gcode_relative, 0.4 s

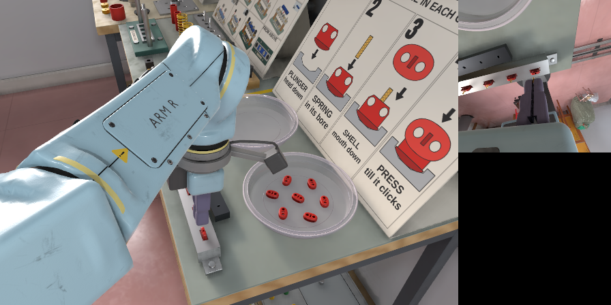R 553 -48 64, -11 -11 -99, 2 -99 11, 1. Base. Camera 499 -358 445, 22 72 -66, 95 -31 -2

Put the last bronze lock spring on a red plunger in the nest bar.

G91 G1 X-0.5 Y-1.1 Z-3.1 A-0.6 B0.4 C0.0 S0.0
